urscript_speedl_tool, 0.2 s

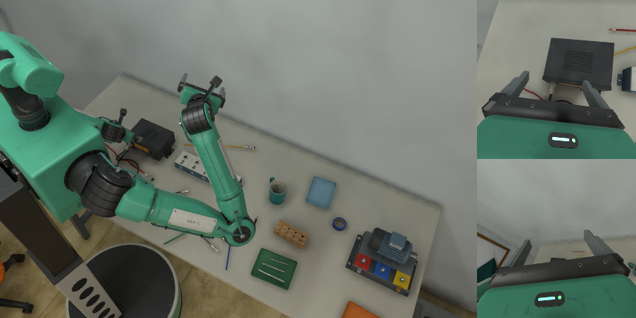R -90 870 917, 1 31 95, 93 34 -12, 110. L -469 1429 1185, 10 77 63, 88 23 -43, 110. Base. Camera 2388, 2 81 59, 100 -2 0

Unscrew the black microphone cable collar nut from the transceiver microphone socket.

speedl(in_tool([0.000, 0.000, 0.000, 0.00, 0.00, 0.00]), a=5) # right
rq_move(0) # right
speedl(in_tool([-0.102, -0.038, -0.010, 0.22, -0.29, 0.28]), a=5) # left
rq_move(0) # left
set_base([0.000, 0.000, 0.00])
